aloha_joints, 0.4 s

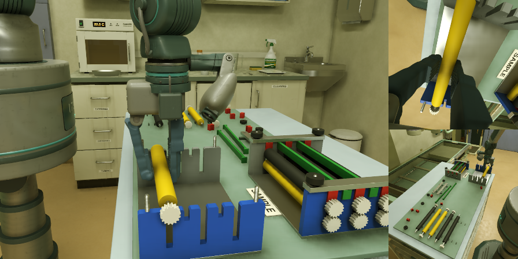R joints 54 50 99 1 31 39, 370 -458 91, 1 0 -100, 100 -6 1, 24. Torso joints 283. Base. Camera 296 -905 296, 24 93 -28, 97 -25 1
[0.935, 0.872, 1.720, 0.014, 0.542, 0.684, 0.27, 0.283, 0.000, 0.000, 0.000]

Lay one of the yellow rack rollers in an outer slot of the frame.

[0.934, 0.942, 1.704, 0.010, 0.486, 0.688, 0.00, 0.283, 0.000, 0.000, 0.000]
